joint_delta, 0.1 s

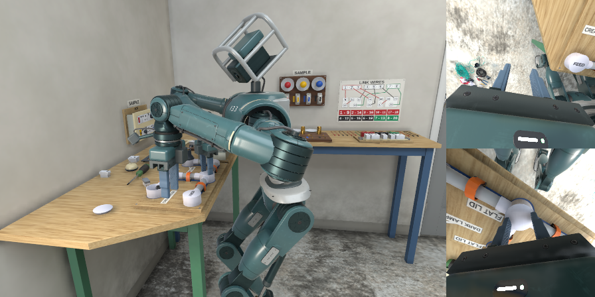R joints 105 11 -100 131 -83 75 88, 232 -2 908, 1 0 -100, -50 87 0, 42. L joints 98 90 -78 124 -80 103 -162, 325 384 1002, 5 -1 -100, -31 -95 0, 42. Torso joints 339. Base. Camera 220 1024 1277, -5 -96 -26, -100 7 -4

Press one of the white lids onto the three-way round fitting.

R498500498500499498499500 L502498502498502503500500 T499 B500500500
